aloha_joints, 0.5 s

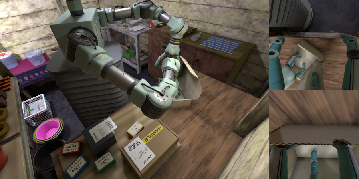R joints 63 44 -80 110 93 -104 42, 473 -214 838, 13 -2 -99, 56 83 6, 49, tips 0 -35 145, 25 13 145, -30 17 147. L joints 96 5 -105 74 137 -94 -26, 507 -32 958, -14 -4 -99, 49 87 -11, 142, tips 0 91 142, 78 -45 142, -74 -41 145. Torso joints 396. Base. Camera 203 -729 1435, 6 73 -68, 99 -15 -6
[1.669, 0.081, -1.837, 1.287, 2.384, -1.644, -0.453, 1.00, 0.000, 0.091, 0.142, 0.078, -0.045, 0.142, -0.074, -0.041, 0.145, 1.095, 0.763, -1.396, 1.915, 1.631, -1.810, 0.733, 0.34, 0.000, -0.035, 0.145, 0.025, 0.013, 0.145, -0.030, 0.017, 0.147, 0.396, 0.000, 0.000, 0.000]

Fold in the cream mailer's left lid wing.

[1.622, -0.032, -1.812, 1.015, 2.418, -1.723, -0.568, 1.00, 0.000, 0.091, 0.142, 0.078, -0.045, 0.142, -0.082, -0.052, 0.138, 1.068, 0.764, -1.388, 1.908, 1.595, -1.778, 0.712, 0.38, 0.000, -0.035, 0.146, 0.030, 0.018, 0.147, -0.030, 0.018, 0.147, 0.395, 0.000, 0.000, 0.000]
